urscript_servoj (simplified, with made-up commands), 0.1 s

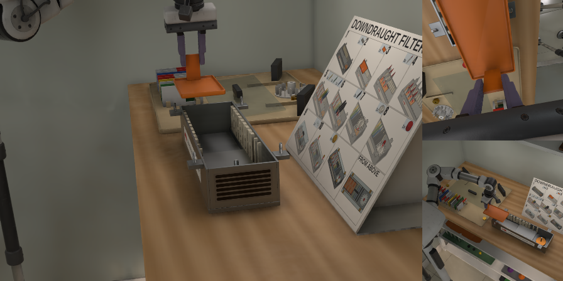R joints -38 109 85 116 73 96 12, 639 -124 972, 1 18 -98, -100 -1 -1, 31. Torso joints 603. Base. Camera 483 -1541 1232, 12 94 -30, 99 -15 -6
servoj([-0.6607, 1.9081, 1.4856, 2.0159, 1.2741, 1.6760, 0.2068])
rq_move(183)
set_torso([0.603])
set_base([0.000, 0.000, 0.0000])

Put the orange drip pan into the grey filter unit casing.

servoj([-0.5055, 1.8962, 1.5312, 1.9306, 1.2854, 1.6695, 0.1537])
rq_move(255)
